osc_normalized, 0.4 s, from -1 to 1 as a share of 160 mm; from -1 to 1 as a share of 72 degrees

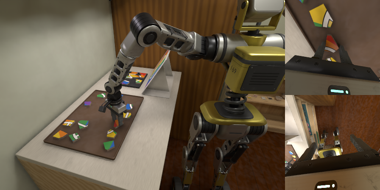R 321 -118 1258, 0 0 -100, 0 -100 0, 110. L -70 588 888, 0 0 -100, 67 74 0, 44. Base. Camera -667 423 1441, 84 5 -54, 5 -100 0

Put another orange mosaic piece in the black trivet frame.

[0.000, 0.000, 0.000, 0.000, 0.000, 0.000, -1.00, 0.001, 0.000, 0.133, 0.000, 0.000, 0.000, 0.38, 0.000, 0.000, 0.000]
